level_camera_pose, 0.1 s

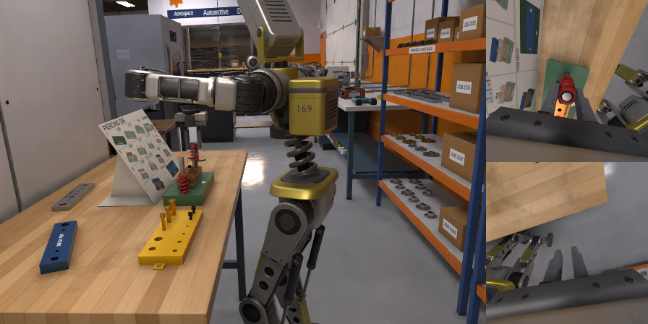R 41 200 1684, 0 100 0, 14 0 99, 18. L -192 279 1328, 0 100 0, 100 0 -7, 30. Base. Camera 1283, -1 25 97, 100 4 0
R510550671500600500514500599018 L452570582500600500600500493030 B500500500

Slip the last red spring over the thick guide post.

L452577582500600500600500493000
